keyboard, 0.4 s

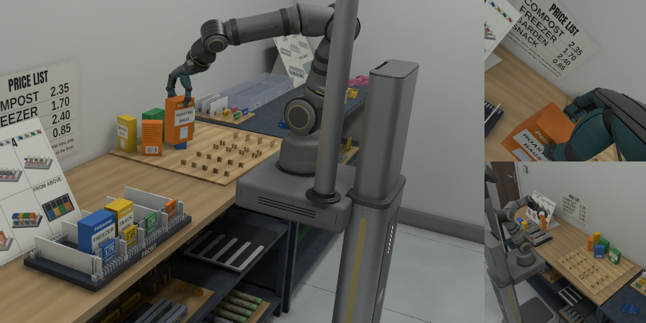R -140 436 1534, 0 100 1, -75 -1 67, 34, tips 13 15 104, 17 61 105, 3 62 105. Base. Camera 757, 2 36 93, 100 -6 0

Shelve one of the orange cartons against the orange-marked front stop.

> a23 f61 s64 q8 x14
